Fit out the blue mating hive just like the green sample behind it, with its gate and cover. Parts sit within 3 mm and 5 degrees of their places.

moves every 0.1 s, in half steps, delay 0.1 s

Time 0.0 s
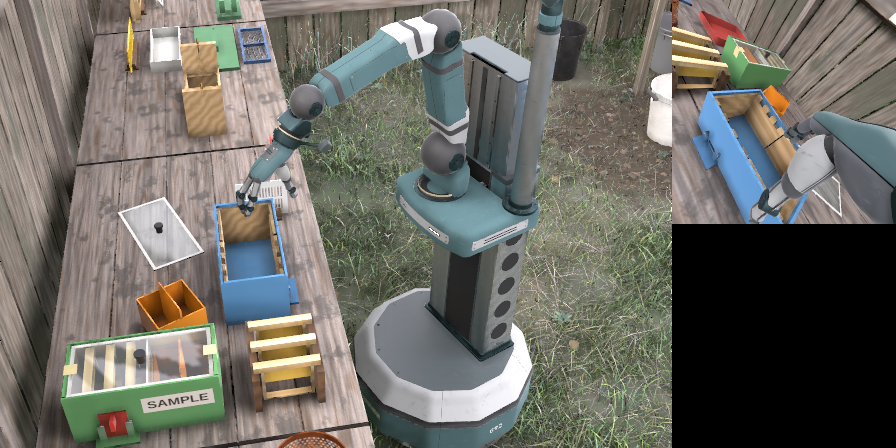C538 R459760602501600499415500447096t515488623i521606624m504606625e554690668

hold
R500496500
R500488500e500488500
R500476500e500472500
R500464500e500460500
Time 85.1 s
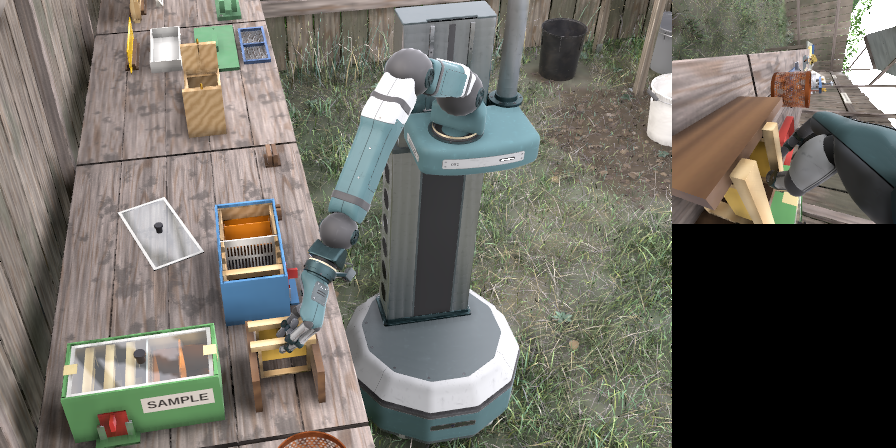C538 R471779516432571482519493402012t515528623i516565625m507543574e534688614

Rt499498501i499501501m500500501
Rt499492502i498508502
Rt500499501i499501500
Rt501509498i501491497m500500498
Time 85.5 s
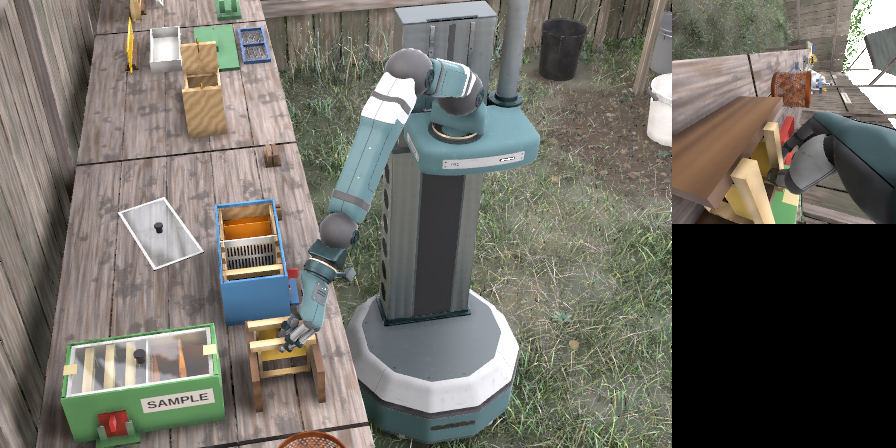C538 R470779516432571482519493402011t515528624i515566625m507543574e534688614

Rt501516496i502484496m500500497
Rt500502501i500500501m499500501
Rt500501500m499500502
Rt501507498i501495498m500500499
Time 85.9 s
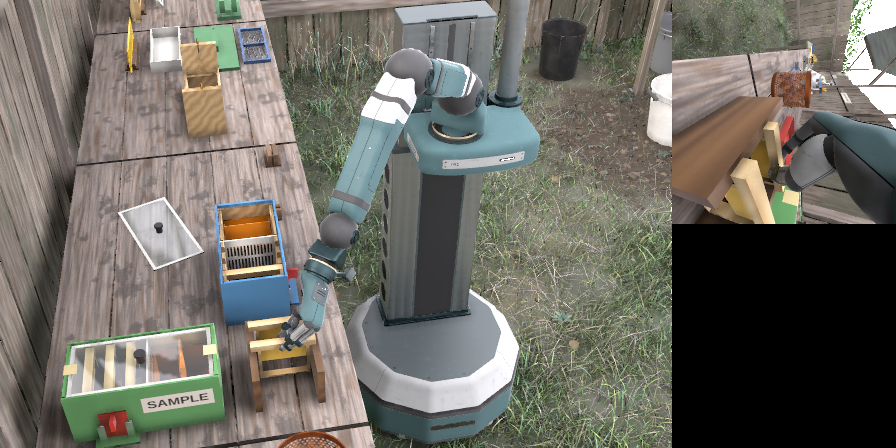C538 R470779516432571482519493402005t515533624i516561625m506543573e534688614

Rt501512496i502488496m500500497
Rm500500497
Rt501512496i502487496m500500497
Rm500500497
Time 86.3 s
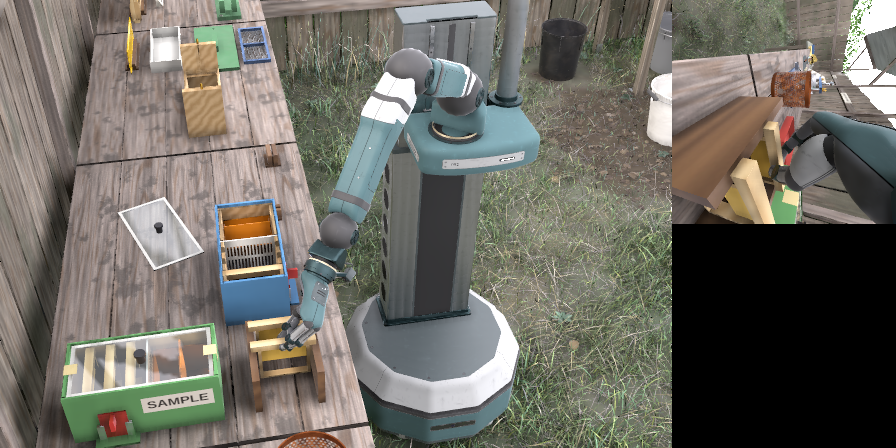C538 R471779516432571482519493402003t516534623i516560624m506543570e534688614

Rm500500497
Rt501513496m500500497
hold
Rm500500497
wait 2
Rm500501498
hold
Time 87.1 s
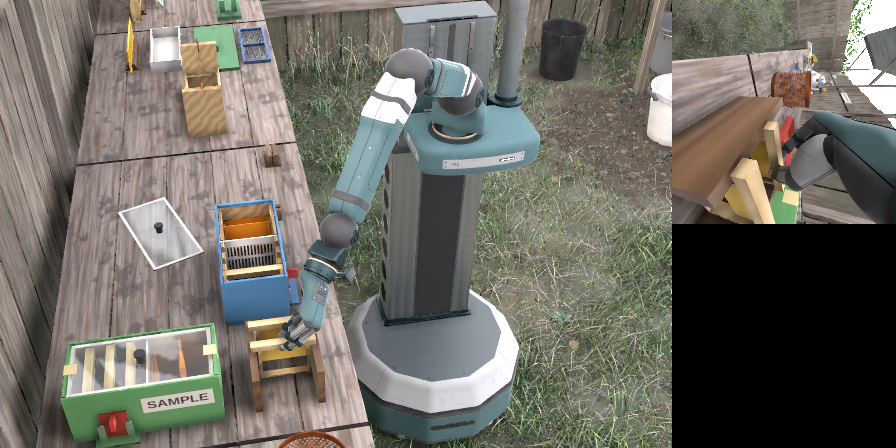C538 R471779516432571482519493402003t516535623i516560625m506544563e534688614

hold
R500480500
R500458500
R500434500
R499414499
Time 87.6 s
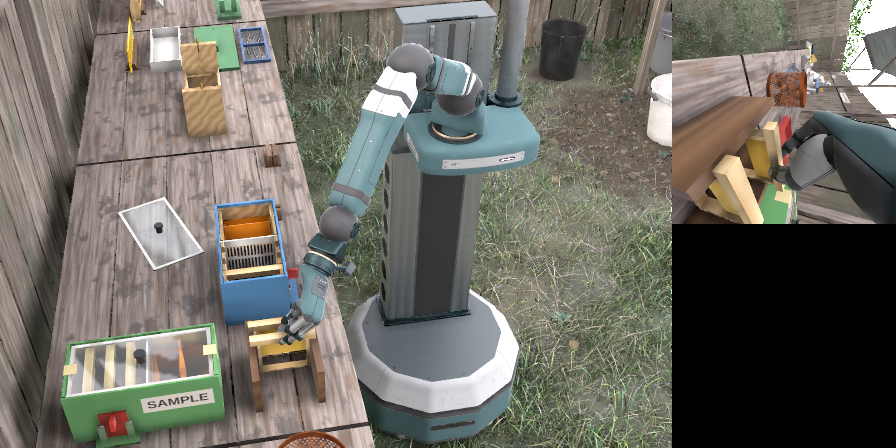C538 R471773516432571482519493402003t516535623i516560625m506544563e534686615

R493398493
R484392485501502499500
R469406475
R458430465500502500500
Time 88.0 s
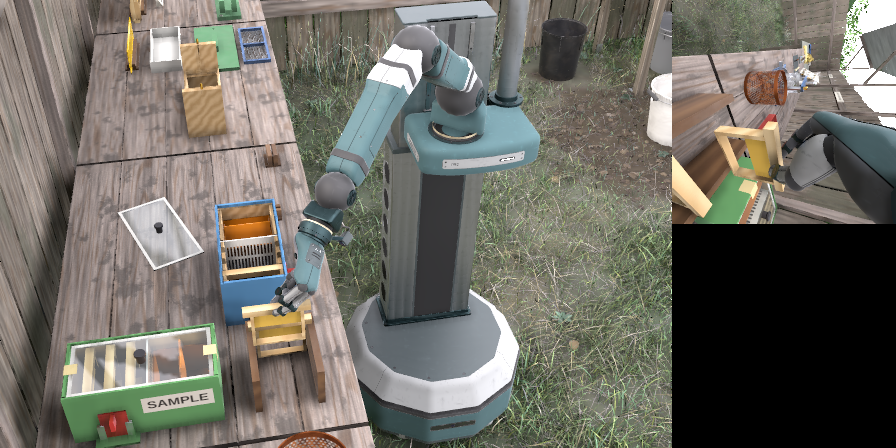C538 R468752514432572483518494402003t516535623i516560625m506544563e537678620

R461454468
R473468476499502501500
R488482489
hold
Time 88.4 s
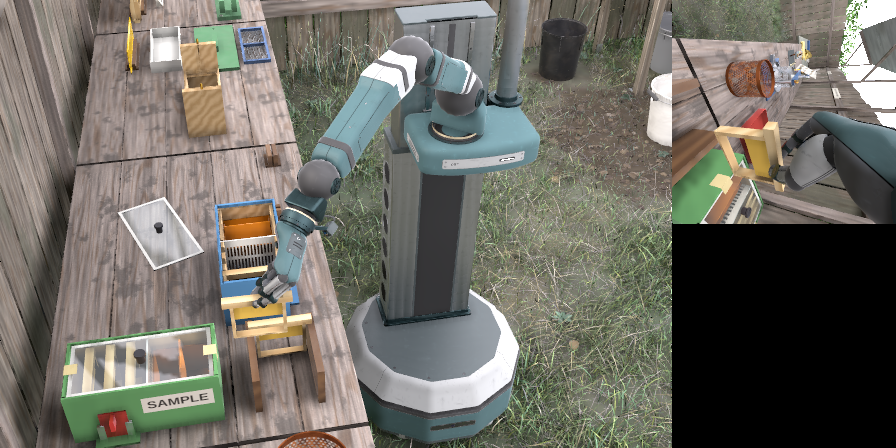C538 R461742508432571484517494402003t516535623i516560625m506544563e534683618

R500500500
hold
B499500500
B494500500
